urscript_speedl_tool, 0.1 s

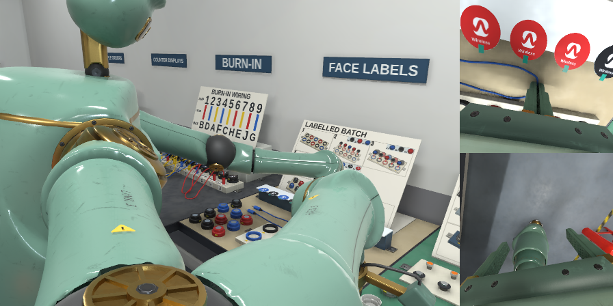R 106 371 348, -1 100 0, -20 0 -98, 110. L 254 516 938, 0 100 0, 66 0 -75, 2. Base. Camera 528, 0 28 96, 100 1 0

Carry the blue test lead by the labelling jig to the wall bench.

speedl(in_tool([0.000, 0.000, 0.000, 0.00, 0.00, 0.00]), a=5) # right
rq_move(0) # right
speedl(in_tool([0.002, 0.006, 0.001, 0.00, 0.00, 0.00]), a=5) # left
rq_move(255) # left
set_base([0.000, 0.000, 0.00])
